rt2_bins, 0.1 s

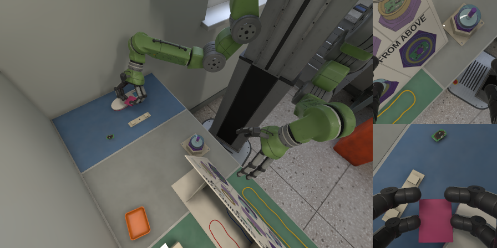R 411 -409 874, 60 17 -79, 27 -96 0, 23, tips 18 -21 129, 18 18 128, -18 25 130, -18 -25 130. L 369 111 1007, 19 -36 -91, -87 -50 1, 126, tips 18 74 147, 18 -74 147, -18 -74 147, -18 74 147. Base. Camera 701 59 1553, -46 -25 -85, -60 79 9

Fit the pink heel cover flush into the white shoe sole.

0 124 123 127 128 128 116 209 128 128 128 128 128 128 128 128 128 128 128 128 128 128 128 128 128 128 0 128 128 128 128 128 128 128 128 128 128 128 128 128 128 128
